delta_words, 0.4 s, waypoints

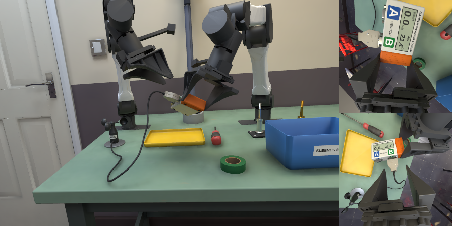R -12 30 576, 45 88 -16, 38 -35 -86, 52. L 61 102 551, -47 87 -15, 85 49 16, 66. Camera 264, -2 22 97, 100 7 0

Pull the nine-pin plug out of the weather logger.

R right 6 down 55 near 2 tipaway 2 tipright 1 L close 5
